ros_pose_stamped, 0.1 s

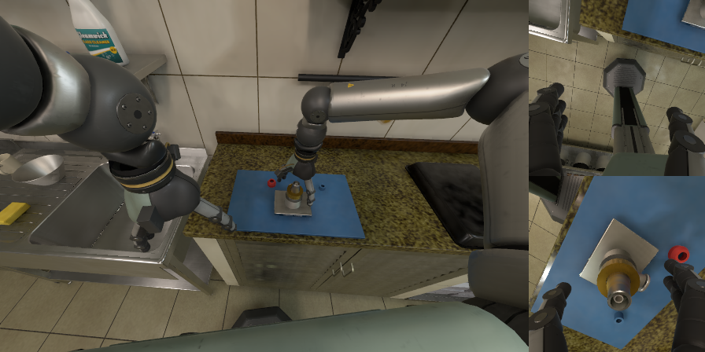R 506 -159 121, 0 3 -100, 88 47 1, 121, tips 0 -70 145, 23 68 147, 0 69 147, -23 103 129. L 293 114 302, 0 0 -100, 0 -100 0, 126, tips 0 76 145, 23 -74 147, 0 -74 147, -23 -74 147. Base. Camera 134 -8 609, 67 -7 -74, -10 -99 0
right_pose: {position: {x: 0.5062, y: -0.1592, z: 0.1206}, orientation: {x: -0.515, y: -0.857, z: -0.011, w: 0.008}}
right_gripper: {position: 0.1212}
right_thumb: {thumb_x: 0.0000, thumb_y: -0.0702, thumb_z: 0.1455}
right_index: {index_x: 0.0230, index_y: 0.0677, index_z: 0.1471}
right_middle: {middle_x: 0.0000, middle_y: 0.0687, middle_z: 0.1471}
right_ring: {ring_x: -0.0230, ring_y: 0.1027, ring_z: 0.1291}
left_pose: {position: {x: 0.2927, y: 0.1144, z: 0.3022}, orientation: {x: -1.000, y: 0.000, z: 0.001, w: 0.000}}
left_gripper: {position: 0.1261}
left_thumb: {thumb_x: 0.0000, thumb_y: 0.0758, thumb_z: 0.1449}
left_index: {index_x: 0.0230, index_y: -0.0741, index_z: 0.1465}
left_middle: {middle_x: 0.0000, middle_y: -0.0741, middle_z: 0.1465}
left_ring: {ring_x: -0.0230, ring_y: -0.0741, ring_z: 0.1465}
base: {forward: 0.0000, left: 0.0000, turn_left: 0.000}

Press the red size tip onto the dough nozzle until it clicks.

right_pose: {position: {x: 0.5099, y: -0.1568, z: 0.1577}, orientation: {x: -0.500, y: -0.866, z: -0.011, w: 0.008}}
right_gripper: {position: 0.1029}
right_thumb: {thumb_x: 0.0000, thumb_y: -0.0602, thumb_z: 0.1445}
right_index: {index_x: 0.0230, index_y: 0.0577, index_z: 0.1461}
right_middle: {middle_x: 0.0000, middle_y: 0.0577, middle_z: 0.1461}
right_ring: {ring_x: -0.0230, ring_y: 0.1026, ring_z: 0.1292}
left_pose: {position: {x: 0.2926, y: 0.1143, z: 0.3022}, orientation: {x: -1.000, y: 0.000, z: 0.001, w: 0.000}}
